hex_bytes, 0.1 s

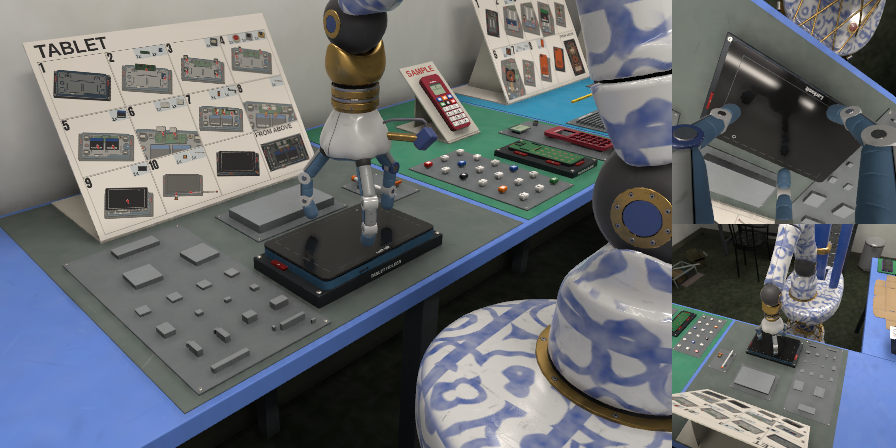R 23 359 746, 1 100 1, -73 1 -69, 107, tips 0 -62 147, 53 31 147, -53 30 146. Base. Camera 419, 0 45 89, 100 1 0

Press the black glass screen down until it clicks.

7FB8177FA80080080041E80083780080080080080E803809800800800
